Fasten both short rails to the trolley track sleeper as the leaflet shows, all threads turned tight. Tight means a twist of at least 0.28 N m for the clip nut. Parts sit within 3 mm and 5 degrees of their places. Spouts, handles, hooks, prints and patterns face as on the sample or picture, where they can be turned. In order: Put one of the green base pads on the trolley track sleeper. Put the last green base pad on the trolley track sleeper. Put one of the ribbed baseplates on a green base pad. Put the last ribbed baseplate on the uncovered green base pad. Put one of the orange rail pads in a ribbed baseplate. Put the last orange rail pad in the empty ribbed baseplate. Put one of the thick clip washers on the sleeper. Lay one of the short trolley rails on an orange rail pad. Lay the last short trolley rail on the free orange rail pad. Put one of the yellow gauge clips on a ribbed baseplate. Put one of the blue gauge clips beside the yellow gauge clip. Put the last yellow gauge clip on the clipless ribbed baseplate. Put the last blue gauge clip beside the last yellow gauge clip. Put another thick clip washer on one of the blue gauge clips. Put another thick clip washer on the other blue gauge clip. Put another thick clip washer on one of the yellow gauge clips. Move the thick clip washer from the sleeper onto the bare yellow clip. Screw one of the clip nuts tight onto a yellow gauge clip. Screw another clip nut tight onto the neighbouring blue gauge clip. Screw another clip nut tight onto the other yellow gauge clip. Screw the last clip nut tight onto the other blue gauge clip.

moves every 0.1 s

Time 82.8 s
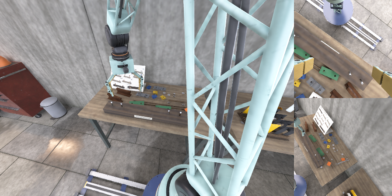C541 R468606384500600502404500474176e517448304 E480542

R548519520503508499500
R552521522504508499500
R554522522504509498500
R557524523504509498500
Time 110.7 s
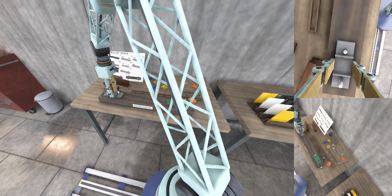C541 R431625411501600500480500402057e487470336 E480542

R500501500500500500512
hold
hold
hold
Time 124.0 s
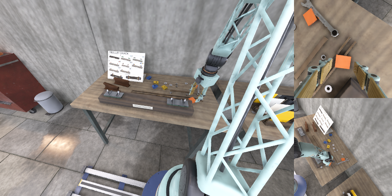C541 R600632405503598518532516407073e571454324 E480542

hold
R500505501
R500509502500500499500
R500516503
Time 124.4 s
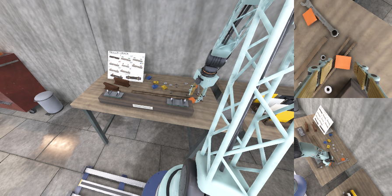C541 R600633405503598518532516407073e571455325 E480542

R500518503501500498500
R500516504
R500510502
hold
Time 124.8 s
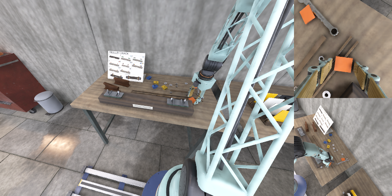C541 R600640407505598518533516407073e573458331 E480542

R500503500
hold
hold
hold
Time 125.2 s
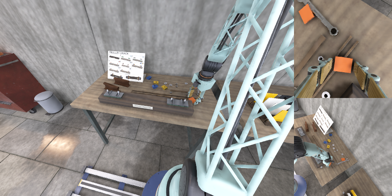C541 R600640407505598518533516407073e573458331 E480542

R500500500500500500460
R500500500500500500460
R500500500500500500460
hold
R500500500500500500460
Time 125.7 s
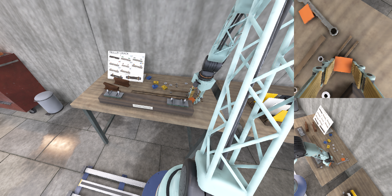C541 R600640407505598518533516407057e573458331 E480542

R500500500500500500490
R500500500500500500490
R500500500500500500490
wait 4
R500493500
R500485500
R499470499
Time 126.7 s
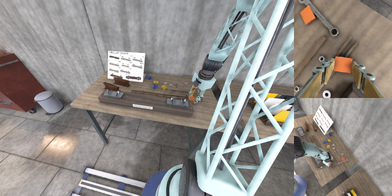C541 R600637407505598518533516407057e572457329 E480542

R496460498499502501500
R487453493498505502500
R478457489497508502500
R467465483496511503500
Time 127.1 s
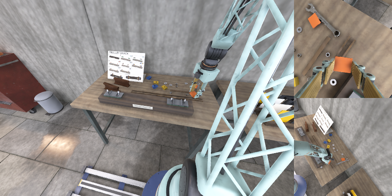C541 R595620404505599517526515405057e565450315 E480542

R458473478495515504500
R450478475493518505500
R447479473493519505500
R451481474493517505500
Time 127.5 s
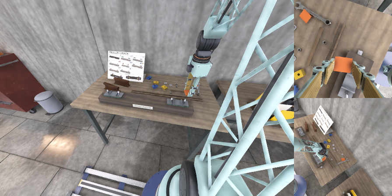C542 R576609394504599509501509400057e554445302 E480542

R457486477493515505500
R467499482494512505500
R475512487495509504500
R484525492497506503500
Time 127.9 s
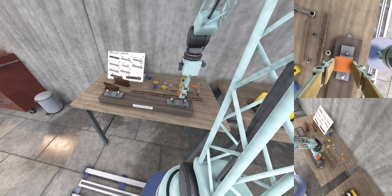C541 R561607386502600502483502401057e550443298 E480542

R491531495498503502500
R496527498
R499516499
R500506499
